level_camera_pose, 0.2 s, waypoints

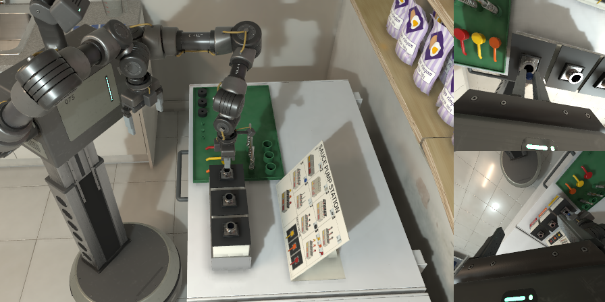R -236 892 944, 0 100 0, 58 0 82, 110. L 3 1197 1036, 0 100 0, 5 0 -100, 15. Base. Camera 1434, 0 74 67, 100 0 0
R441723486500600500558500582110 L501799509500600500505500400015 B500500500

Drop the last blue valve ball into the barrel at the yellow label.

L501799509500600500505500400013
